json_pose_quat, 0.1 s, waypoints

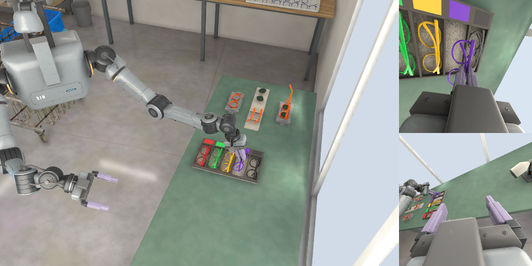R 695 70 269, 49 82 -32, 76 -57 -30, 94. L 620 691 97, 25 30 -92, 66 65 39, 9. Base. Camera 1469 28 1262, -64 33 -69, 44 90 2
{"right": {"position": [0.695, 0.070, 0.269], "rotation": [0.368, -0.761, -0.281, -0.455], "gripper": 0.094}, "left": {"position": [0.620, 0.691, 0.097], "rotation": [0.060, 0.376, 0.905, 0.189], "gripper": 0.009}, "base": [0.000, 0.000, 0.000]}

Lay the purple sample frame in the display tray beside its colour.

{"right": {"position": [0.694, 0.070, 0.268], "rotation": [0.370, -0.761, -0.277, -0.455]}, "left": {"position": [0.611, 0.702, 0.090], "rotation": [0.065, 0.351, 0.920, 0.163], "gripper": 0.007}, "base": [0.000, 0.000, 0.001]}
